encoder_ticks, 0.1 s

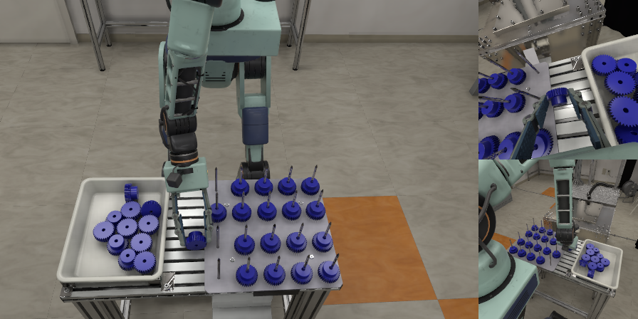R joints 3 66 -11 125 -25 -49 15, 492 -54 38, 57 10 -82, 8 -99 -7, 49. Torso joints 346. Base. Camera 958 -6 871, -64 6 -76, 5 100 4
2082,2797,1919,3472,1760,1493,2223,49,346,0,0,2048

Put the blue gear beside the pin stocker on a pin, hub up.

2125,2706,1953,3484,1693,1618,2311,39,346,0,0,2048
